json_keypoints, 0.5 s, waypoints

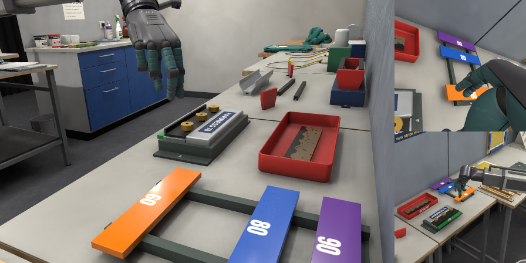R 664 -73 145, 0 0 -100, 40 -92 0, 60, tips 15 10 122, 24 85 123, 7 85 123, -9 31 78, -18 32 69. Base. Camera 686 -621 262, 5 94 -35, 100 -7 -4
{"arm": {"points": [664.2, -72.4, 264.8, 647.8, -35.7, 144.8, 679.8, -109.3, 144.7], "thumb": [14.9, 10.2, 122.1], "index": [24.1, 85.4, 123.3], "middle": [6.7, 85.5, 123.0], "ring": [-8.5, 31.4, 78.1], "little": [-17.5, 31.7, 69.2]}, "base": [0.0, 0.0, 0.000]}

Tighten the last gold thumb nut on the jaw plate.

{"arm": {"points": [642.7, -109.1, 289.6, 612.3, -61.2, 169.7, 672.2, -157.1, 169.5], "thumb": [14.8, -9.7, 122.3], "index": [24.1, 103.5, 119.0], "middle": [6.3, 104.6, 123.1], "ring": [-8.6, 31.1, 77.3], "little": [-17.4, 31.9, 70.2]}, "base": [0.0, -0.1, 0.001]}
